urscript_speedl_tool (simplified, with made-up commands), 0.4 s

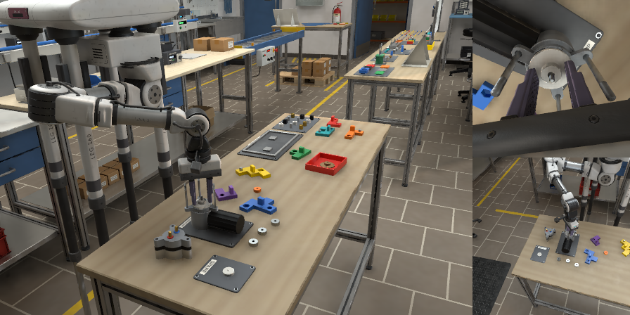R -116 542 1008, -1 100 0, -97 -1 -23, 33. Base. Camera 628, -1 39 92, 100 4 0

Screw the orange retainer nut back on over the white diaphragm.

speedl(in_tool([0.000, 0.000, -0.078, 0.00, 0.00, 0.00]), a=5)
rq_move(178)
set_base([0.000, 0.000, 0.000])
